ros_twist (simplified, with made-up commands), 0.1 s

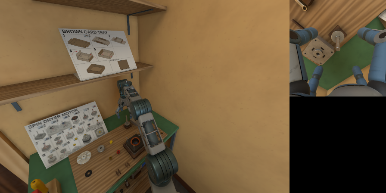R 716 16 178, 0 0 -100, 94 35 0, 115, tips 0 -67 157, 67 0 157, 0 67 158, -67 0 158. Base. Camera 24 129 731, 80 -33 -50, -38 -93 0

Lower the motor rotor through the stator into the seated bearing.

twist: {linear: {x: 0.000, y: 0.000, z: 0.000}, angular: {x: 0.00, y: 0.00, z: 0.00}}
gripper: {position: 0.115}
thumb: {thumb_x: 0.000, thumb_y: 0.000, thumb_z: 0.000}
index: {index_x: 0.000, index_y: 0.000, index_z: 0.000}
middle: {middle_x: 0.000, middle_y: 0.000, middle_z: 0.000}
ring: {ring_x: 0.000, ring_y: 0.000, ring_z: 0.000}
cmd_vel: {linear: {x: 0.000, y: 0.000}, angular: {z: 0.00}}
